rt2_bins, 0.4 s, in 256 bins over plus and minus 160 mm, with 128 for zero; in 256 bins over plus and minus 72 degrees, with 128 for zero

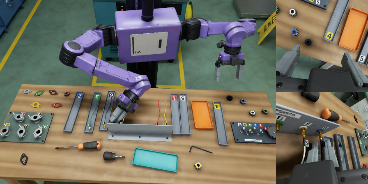R 518 -216 39, 55 -67 -51, -10 -65 75, 15. L 419 331 154, 37 0 -93, 0 -100 0, 94. Base. Camera 1093 -171 950, -62 7 -78, 12 99 0

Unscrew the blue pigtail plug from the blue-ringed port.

0 136 127 128 172 121 127 215 128 128 128 128 128 128 0 128 128 128
